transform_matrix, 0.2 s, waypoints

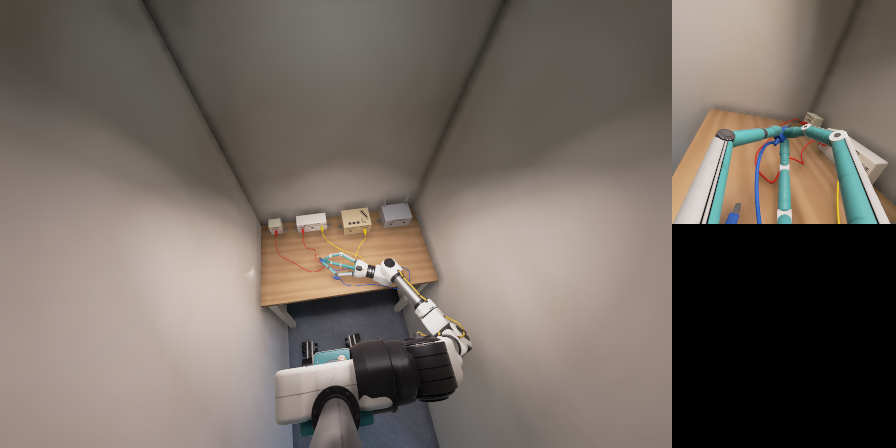R 492 -23 113, 39 92 -6, 90 -39 -20, 6, tips 0 -10 199, 4 3 196, -11 7 199. Base. Camera 40 -19 1225, 50 -7 -86, -14 -99 0
matrix: 0.203 0.898 0.390 0.492 -0.022 -0.394 0.919 -0.023 0.979 -0.195 -0.060 0.113; gripper: 0.006; thumb: 0.000 -0.010 0.199; index: 0.004 0.003 0.196; middle: -0.011 0.007 0.199
base: 0.000 0.000 0.000

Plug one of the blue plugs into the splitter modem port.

matrix: 0.325 0.798 0.508 0.501 -0.162 -0.482 0.861 0.008 0.932 -0.362 -0.027 0.127; gripper: 0.000; thumb: 0.000 0.003 0.195; index: 0.003 0.002 0.195; middle: 0.003 -0.011 0.191
